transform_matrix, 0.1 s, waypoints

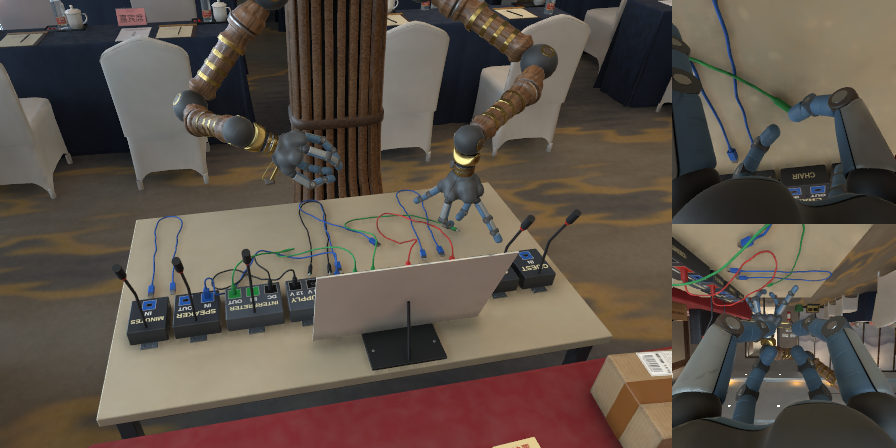R 530 -139 224, 1 88 -48, -71 35 62, 38, tips 0 -29 179, 29 0 179, 0 29 179, -29 0 179. L 606 227 33, 0 0 -100, -57 82 0, 23, tips 0 22 163, 144 0 160, 0 -21 163, -146 0 158. Base. Camera 1771 -372 965, -79 16 -60, 19 98 0
right matrix: -0.708 -0.707 0.007 0.530 -0.336 0.345 0.876 -0.139 -0.622 0.618 -0.482 0.224; gripper: 0.038; thumb: 0.000 -0.029 0.179; index: 0.029 0.000 0.179; middle: 0.000 0.029 0.179; ring: -0.029 0.000 0.179
left matrix: -0.819 -0.573 -0.004 0.606 -0.573 0.819 0.001 0.227 0.002 0.003 -1.000 0.033; gripper: 0.023; thumb: 0.000 0.022 0.163; index: 0.144 0.000 0.160; middle: 0.000 -0.021 0.163; ring: -0.146 0.000 0.158
base: 0.000 0.000 0.000

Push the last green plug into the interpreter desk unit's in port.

right matrix: -0.713 -0.701 0.011 0.530 -0.337 0.356 0.872 -0.139 -0.615 0.618 -0.490 0.224; thumb: 0.000 -0.030 0.179; middle: -0.001 0.030 0.179
left matrix: -0.788 -0.615 -0.001 0.603 -0.615 0.788 0.000 0.232 0.000 0.001 -1.000 0.001; thumb: 0.000 0.021 0.163; index: 0.145 0.000 0.158
base: 0.000 0.000 0.001
